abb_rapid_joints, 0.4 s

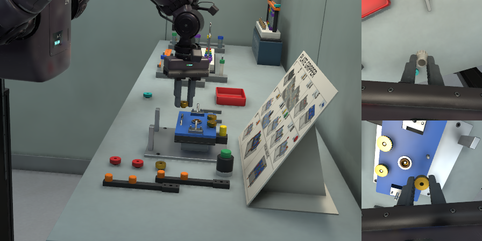R joints 130 9 -129 96 -54 36 -122, 489 -39 117, 0 0 -100, -89 -46 0, 23. L joints 147 53 -136 110 -82 30 116, 441 305 183, 0 0 -100, -35 -94 0, 17. Torso joints 678. Base. Camera 653 -1411 525, -12 94 -32, 99 14 6
T_ROB_R: MoveAbsJ [130.1,9.2,-129.1,96.3,-54.3,35.9,-122.3], vmax, fine, tool0;
T_ROB_R: g_MoveTo 23.3;
T_ROB_L: MoveAbsJ [146.7,52.9,-136.2,110.2,-82.4,29.7,115.6], vmax, fine, tool0;
T_ROB_L: g_MoveTo 17.3;
Set_torso [678.2];
Set_base [0.0,0.0,0.0];

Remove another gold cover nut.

T_ROB_R: MoveAbsJ [128.1,22.7,-128.6,98.1,-63.2,31.4,-91.4], vmax, fine, tool0;
T_ROB_R: g_MoveTo 0.4;
T_ROB_L: MoveAbsJ [146.7,53.0,-136.2,110.2,-82.4,29.6,115.5], vmax, fine, tool0;
T_ROB_L: g_MoveTo 0.0;
